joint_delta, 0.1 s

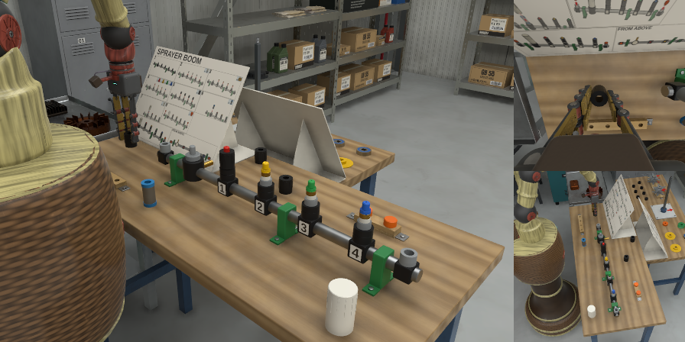R joints -51 26 39 86 0 28 38, 382 437 75, 0 0 -100, 22 -98 0, 32. Torso joints 313. Base. Camera -4 -799 558, 50 75 -43, 83 -55 0

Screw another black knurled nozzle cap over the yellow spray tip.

R532451503543497507471468 B500500500
